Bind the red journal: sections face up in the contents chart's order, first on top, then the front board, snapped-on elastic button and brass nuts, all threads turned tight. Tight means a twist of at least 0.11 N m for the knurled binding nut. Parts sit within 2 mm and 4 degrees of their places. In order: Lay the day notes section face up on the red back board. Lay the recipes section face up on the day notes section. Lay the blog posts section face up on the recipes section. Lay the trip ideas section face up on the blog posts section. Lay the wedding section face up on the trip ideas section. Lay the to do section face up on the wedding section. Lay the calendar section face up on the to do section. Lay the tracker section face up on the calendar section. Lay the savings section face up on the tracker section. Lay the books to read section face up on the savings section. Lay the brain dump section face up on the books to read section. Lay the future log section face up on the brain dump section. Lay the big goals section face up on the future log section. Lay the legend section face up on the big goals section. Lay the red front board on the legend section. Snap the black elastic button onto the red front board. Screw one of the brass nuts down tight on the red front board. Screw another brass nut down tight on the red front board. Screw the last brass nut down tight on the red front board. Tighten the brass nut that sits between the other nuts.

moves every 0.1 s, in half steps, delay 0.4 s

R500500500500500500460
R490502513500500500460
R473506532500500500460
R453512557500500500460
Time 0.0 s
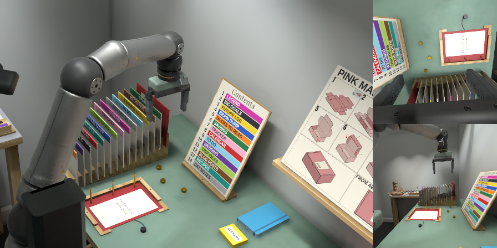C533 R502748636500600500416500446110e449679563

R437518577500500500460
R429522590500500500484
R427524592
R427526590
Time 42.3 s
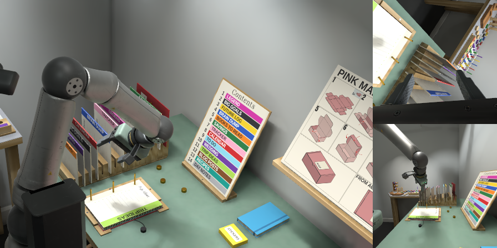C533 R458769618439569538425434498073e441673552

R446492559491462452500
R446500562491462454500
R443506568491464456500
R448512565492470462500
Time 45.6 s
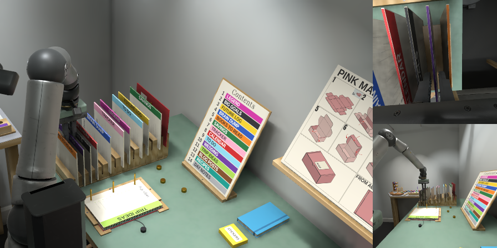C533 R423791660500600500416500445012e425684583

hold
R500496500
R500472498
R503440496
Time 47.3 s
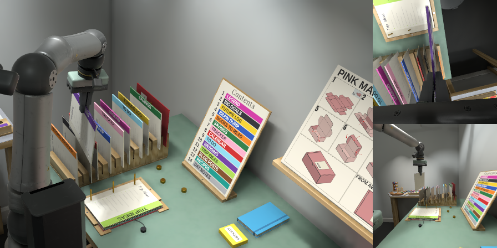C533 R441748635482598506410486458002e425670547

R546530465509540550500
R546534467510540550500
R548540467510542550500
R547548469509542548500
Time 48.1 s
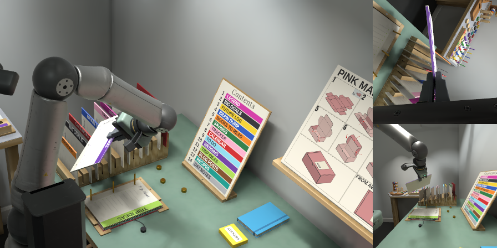C533 R462759617434558549436423504002e439672549

R526606488505526533500
R515610494505518523500
R509604497502512514500
R504578499501508508500
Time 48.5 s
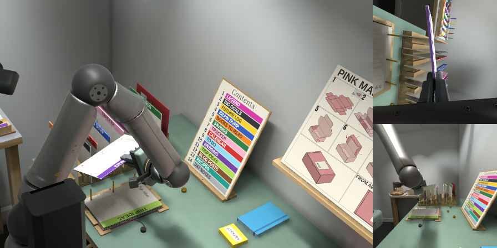C533 R472774610437530572470405512002e460681558

R500548500
R498522500
hold
hold
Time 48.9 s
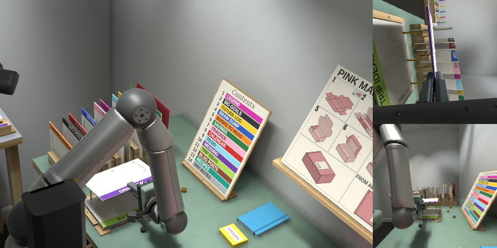C533 R476798608445515582491401512002e484702566

R500498500500500502500
hold
hold
hold
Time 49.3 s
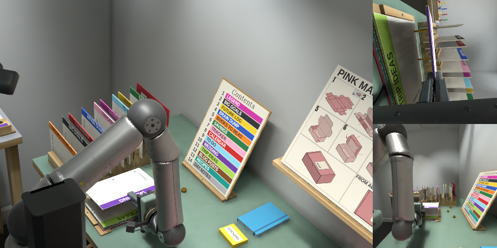C533 R476804608446514583492401512002e488708568

R500502500
R502504500
R502506500
R500508500
R500510500
R500510500
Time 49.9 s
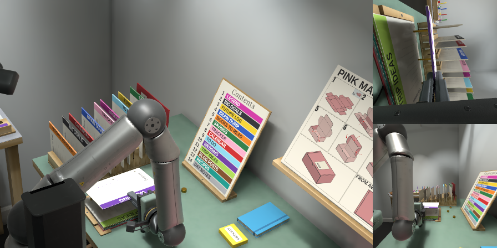C533 R476804608445514583493401512002e488708568

R500510500
R500510500
R500510500
R500510500
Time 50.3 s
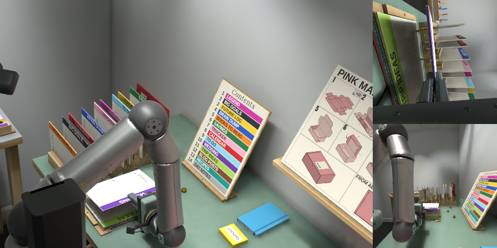C533 R476806608445514583493401512002e489710569

R500508500
hold
hold
hold
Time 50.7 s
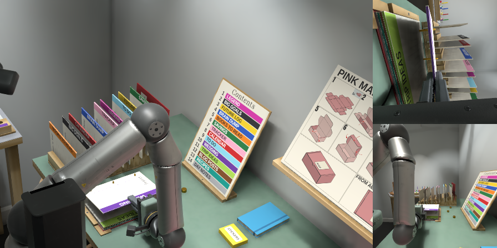C533 R476808608445514583493401512002e491712569

R500500500500500500540
R500500500500500500540
R500500500500500500540
R500500500500500500531
hold
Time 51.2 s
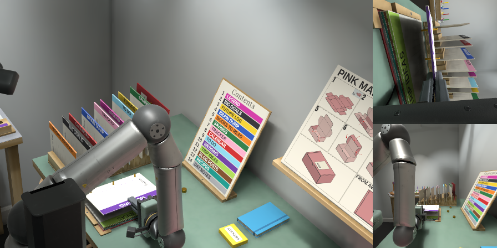C533 R476809608445514583493401512002e491713569

hold
R508496489
R521492469
R526468464501494494500
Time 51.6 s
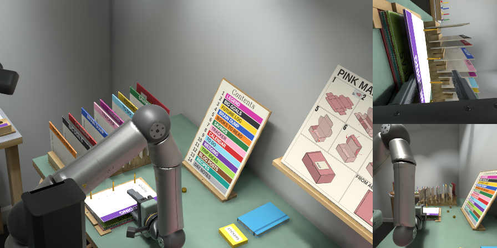C533 R476809608445514583492401512066e491713569

R517432478498488488500
R505408505495482479500
R499402532495474469500
R496408554492468462500
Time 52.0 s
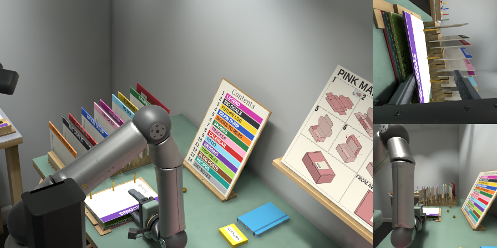C533 R479809605445514583492401512066e492712567

R494416564492466460500
R494424568492464458500
R495432572493464456500
R496438576493464454500
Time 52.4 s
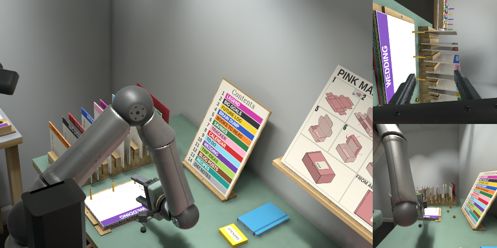C533 R481790606438526574474404513066e477694564

R496444578491462454500
R498452581491462454500
R497460583491462452500
R499466585491460452500
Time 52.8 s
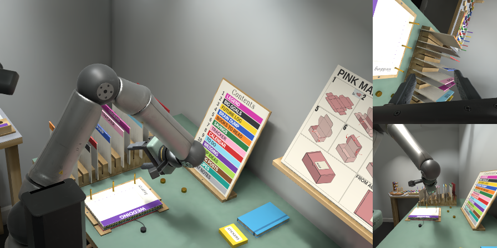C533 R480773621433552553442419507066e457682564

R499470587491460452500
R498478589491462452500
R496482592491462452500
R491490596491462454500
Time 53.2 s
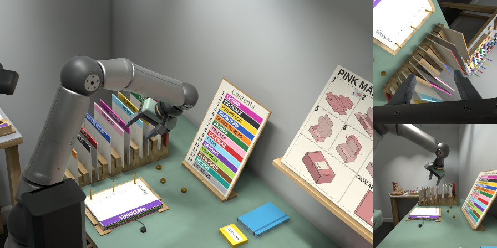C533 R479762638445578529417445491066e448680568

R487498599491462454500
R484504591494468463500
R481514572496480475500
R485514542498490486500
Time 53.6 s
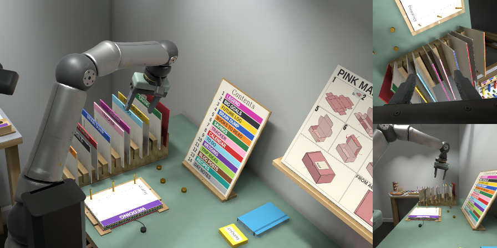C533 R479756658471595510409476467066e443685581

R491508517
hold
hold
R500500500
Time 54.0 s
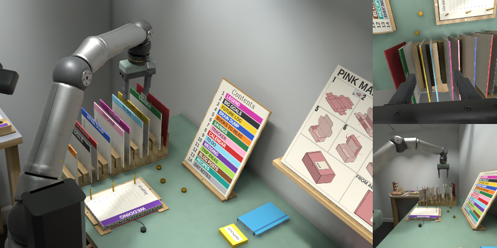C533 R475757678498600500415498447066e438696596

R500500500500500500460
R500500500500500500460
R500500500500500500467
hold
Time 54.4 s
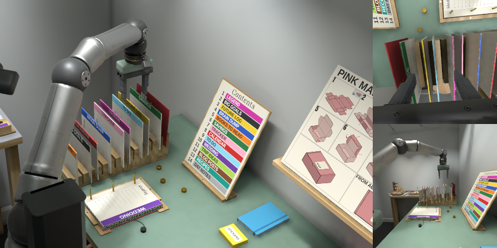C533 R474758680500600500416500445066e437697597

hold
hold
R493506509
R482516528
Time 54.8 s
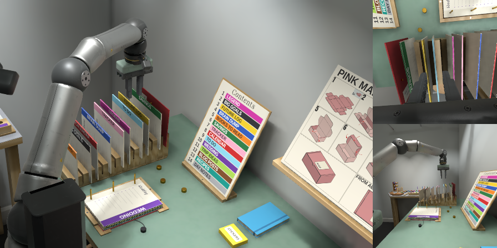C533 R474758680500600500416500445021e437697597

R474540540
R473568542
R479578531
R490570515
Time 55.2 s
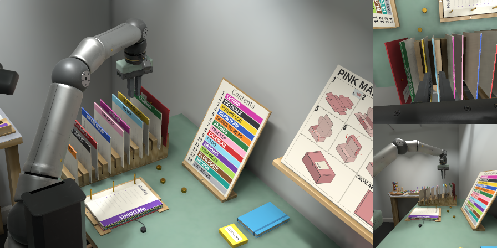C533 R474758681500600500416500445013e437698598

R497554504
R500544500
R500532500
hold
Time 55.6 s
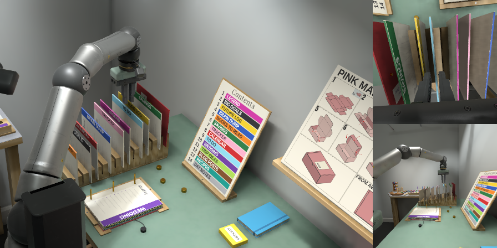C533 R469771689500600500416500445013e436705605

hold
hold
hold
R500500500500500500487
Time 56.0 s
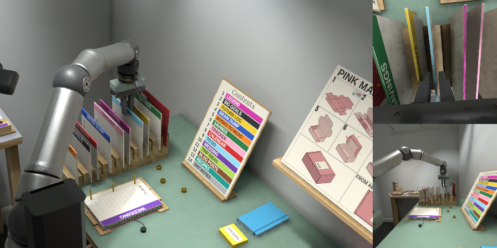C533 R468782689500600500416500445013e436707606

hold
hold
hold
R500496500
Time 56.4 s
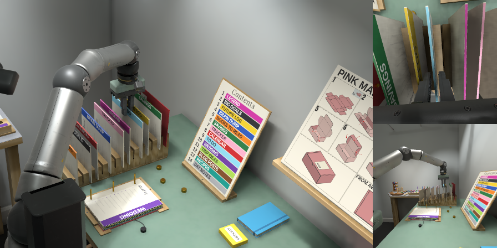C533 R468782689500600500416500445013e436707606

R500470498
R503436496
R510402487
R518384476
R526380460
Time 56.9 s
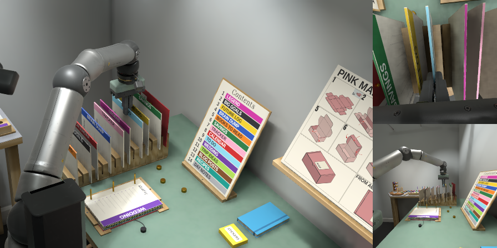C533 R468781689500600500416500445002e436707606

R533388446500500502500
R538406427501506508500
R540428411502512514500
R529458401506522527500
